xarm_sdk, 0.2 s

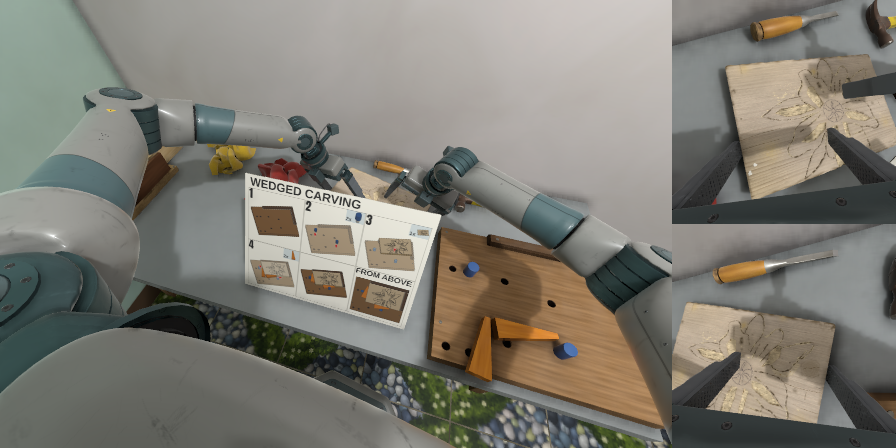R 700 51 44, 27 29 -92, -8 -95 -32, 128. L 669 245 43, 24 -37 -90, -25 -92 32, 128. Base. Camera 123 32 685, 54 24 -81, 41 -91 0
right.set_servo_cartesian([699.8, 51.2, 43.5, -161.0, -13.4, -9.1])
right.set_gripper_position(850)
left.set_servo_cartesian([669.2, 245.2, 43.3, 160.6, -18.2, -9.0])
left.set_gripper_position(850)
base.move(0.0, 0.0, 0.0)

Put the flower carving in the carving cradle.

right.set_servo_cartesian([700.1, 61.6, 44.6, -160.2, -13.5, -9.1])
left.set_servo_cartesian([668.0, 234.3, 44.2, 159.9, -18.2, -9.2])
base.move(0.1, 0.1, 0.0)
